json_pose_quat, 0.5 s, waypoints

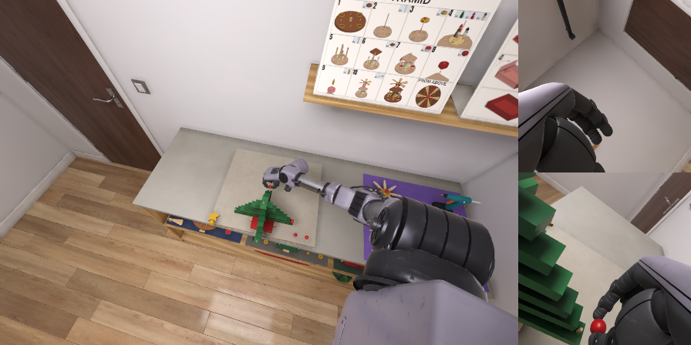R 391 -516 140, 0 0 -100, 99 14 0, 5, tips 15 32 124, 22 60 126, 5 44 68, -12 41 61, -27 39 55. L 478 295 495, 69 8 -72, -73 12 -68, 42, tips 15 -18 124, 23 -76 125, 5 -75 125, -13 -76 122, -34 -76 109. Base. Head -60 58. Camera 194 -60 1045, 27 -46 -84, -87 -50 0
{"right": {"position": [0.391, -0.516, 0.140], "rotation": [0.001, 0.656, 0.755, 0.001], "gripper": 0.005, "thumb": [0.015, 0.032, 0.124], "index": [0.022, 0.060, 0.126], "middle": [0.005, 0.044, 0.068], "ring": [-0.012, 0.041, 0.061], "little": [-0.027, 0.039, 0.055]}, "left": {"position": [0.478, 0.295, 0.495], "rotation": [0.302, -0.625, 0.686, -0.217], "gripper": 0.042, "thumb": [0.015, -0.018, 0.124], "index": [0.023, -0.076, 0.125], "middle": [0.005, -0.075, 0.125], "ring": [-0.013, -0.076, 0.122], "little": [-0.034, -0.076, 0.109]}, "base": [0.000, 0.000, 0.000], "head": [-1.051, 1.006]}

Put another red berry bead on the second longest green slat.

{"right": {"position": [0.389, -0.506, 0.130], "rotation": [0.001, 0.657, 0.754, 0.001], "gripper": 0.000, "thumb": [0.016, 0.038, 0.123], "index": [0.022, 0.054, 0.124], "ring": [-0.011, 0.041, 0.061]}, "left": {"index": [0.023, -0.075, 0.125], "ring": [-0.014, -0.076, 0.122]}}
